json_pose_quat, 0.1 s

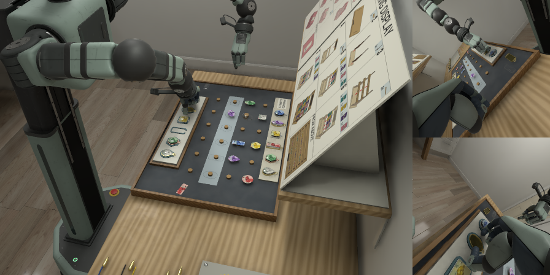R 362 87 40, 0 1 -100, -2 100 1, 16, tips 14 19 91, 14 60 92, 6 36 62, -8 34 55. L 476 315 84, 0 0 -100, -2 100 0, 0, tips 18 -37 68, 15 -40 104, 5 -37 63, -8 -34 56. Base. Camera 705 -895 805, -21 73 -65, 97 26 -3
{"right": {"position": [0.362, 0.087, 0.040], "rotation": [0.002, 0.012, -1.000, -0.006], "gripper": 0.016, "thumb": [0.014, 0.019, 0.091], "index": [0.014, 0.060, 0.092], "middle": [0.006, 0.036, 0.062], "ring": [-0.008, 0.034, 0.055]}, "left": {"position": [0.476, 0.315, 0.084], "rotation": [0.002, -0.011, 1.000, 0.001], "gripper": 0.000, "thumb": [0.018, -0.037, 0.068], "index": [0.015, -0.040, 0.104], "middle": [0.005, -0.037, 0.063], "ring": [-0.008, -0.034, 0.056]}, "base": [0.000, 0.000, 0.000]}

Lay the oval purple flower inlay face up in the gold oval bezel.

{"right": {"position": [0.370, 0.088, 0.052], "rotation": [0.005, -0.017, -1.000, -0.007]}, "left": {"thumb": [0.018, -0.038, 0.068], "middle": [0.005, -0.036, 0.063]}}
